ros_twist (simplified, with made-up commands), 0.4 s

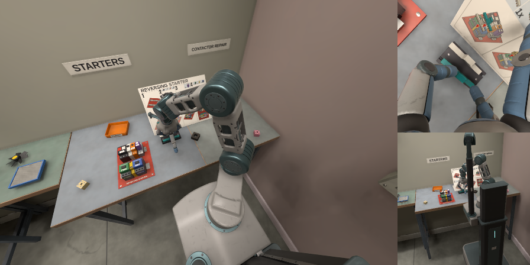R 537 91 80, 31 -1 -95, -2 -100 0, 40, tips 0 -29 158, 124 0 138, 0 29 157, -124 0 138. Base. Camera 10 133 696, 58 -25 -78, -40 -92 0

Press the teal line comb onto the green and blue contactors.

twist: {linear: {x: 0.001, y: 0.001, z: -0.010}, angular: {x: 0.00, y: 0.00, z: 0.00}}
gripper: {position: 0.040}
thumb: {thumb_x: 0.000, thumb_y: 0.000, thumb_z: 0.000}
index: {index_x: 0.000, index_y: 0.000, index_z: 0.000}
middle: {middle_x: 0.000, middle_y: 0.000, middle_z: 0.000}
ring: {ring_x: 0.000, ring_y: 0.000, ring_z: 0.000}
cmd_vel: {linear: {x: 0.000, y: 0.000}, angular: {z: 0.000}}
